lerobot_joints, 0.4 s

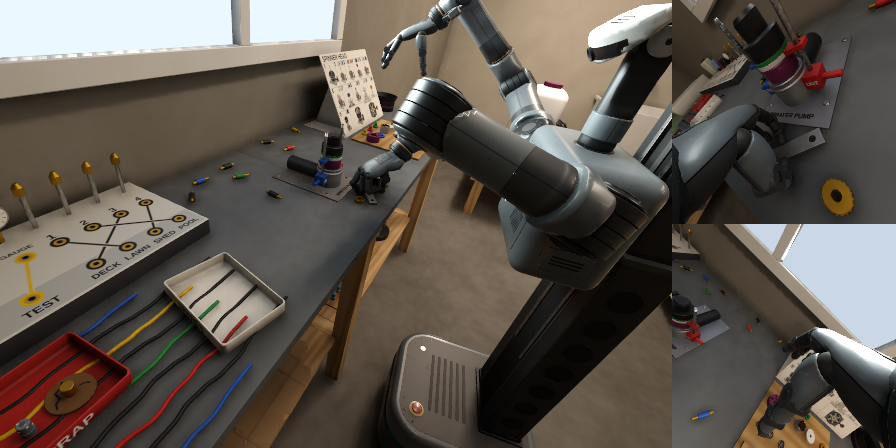R joints 49 102 -8 94 -82 92 -164, 479 -355 295, 0 0 -100, 100 0 0, 96, tips 17 -13 122, 29 106 123, 6 107 125, -18 107 121. L joints 109 28 -95 114 81 -95 146, 469 -71 0, 0 0 -100, -78 -62 0, 8, tips 17 -28 107, 25 -62 109, 6 -44 64, -13 -42 57. Torso joints 499. Base. Camera 365 735 442, 18 -80 -57, -94 -30 13
{"right_j1.pos": 48.5, "right_j2.pos": 101.7, "right_j3.pos": -7.7, "right_j4.pos": 93.9, "right_j5.pos": -81.6, "right_j6.pos": 91.8, "right_j7.pos": -164.3, "right_grip.pos": 100, "right_thumb_x.pos": 16.8, "right_thumb_y.pos": -12.7, "right_thumb_z.pos": 121.9, "right_index_x.pos": 29.1, "right_index_y.pos": 106.0, "right_index_z.pos": 123.5, "right_middle_x.pos": 5.6, "right_middle_y.pos": 107.0, "right_middle_z.pos": 124.6, "right_ring_x.pos": -18.0, "right_ring_y.pos": 106.8, "right_ring_z.pos": 121.1, "left_j1.pos": 109.0, "left_j2.pos": 27.5, "left_j3.pos": -94.7, "left_j4.pos": 114.1, "left_j5.pos": 80.7, "left_j6.pos": -94.7, "left_j7.pos": 145.6, "left_grip.pos": 8, "left_thumb_x.pos": 17.4, "left_thumb_y.pos": -28.5, "left_thumb_z.pos": 107.3, "left_index_x.pos": 25.3, "left_index_y.pos": -61.8, "left_index_z.pos": 108.7, "left_middle_x.pos": 5.6, "left_middle_y.pos": -43.8, "left_middle_z.pos": 64.1, "left_ring_x.pos": -13.5, "left_ring_y.pos": -41.8, "left_ring_z.pos": 56.9, "t1.pos": 499.1, "forward.pos": 0.0, "left.pos": 0.0, "turn_left.pos": 0.0}

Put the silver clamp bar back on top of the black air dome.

{"right_j1.pos": 48.5, "right_j2.pos": 101.7, "right_j3.pos": -7.7, "right_j4.pos": 93.9, "right_j5.pos": -81.6, "right_j6.pos": 91.8, "right_j7.pos": -164.3, "right_grip.pos": 100, "right_thumb_x.pos": 16.8, "right_thumb_y.pos": -12.7, "right_thumb_z.pos": 121.9, "right_index_x.pos": 29.1, "right_index_y.pos": 105.9, "right_index_z.pos": 123.5, "right_middle_x.pos": 5.6, "right_middle_y.pos": 107.0, "right_middle_z.pos": 124.6, "right_ring_x.pos": -18.0, "right_ring_y.pos": 106.8, "right_ring_z.pos": 121.1, "left_j1.pos": 112.5, "left_j2.pos": 33.6, "left_j3.pos": -88.9, "left_j4.pos": 116.1, "left_j5.pos": 82.7, "left_j6.pos": -96.0, "left_j7.pos": 135.0, "left_grip.pos": 0, "left_thumb_x.pos": 18.2, "left_thumb_y.pos": -32.0, "left_thumb_z.pos": 106.1, "left_index_x.pos": 25.3, "left_index_y.pos": -57.8, "left_index_z.pos": 106.9, "left_middle_x.pos": 5.6, "left_middle_y.pos": -44.8, "left_middle_z.pos": 63.4, "left_ring_x.pos": -13.4, "left_ring_y.pos": -42.7, "left_ring_z.pos": 56.1, "t1.pos": 499.1, "forward.pos": 0.0, "left.pos": 0.0, "turn_left.pos": 0.0}
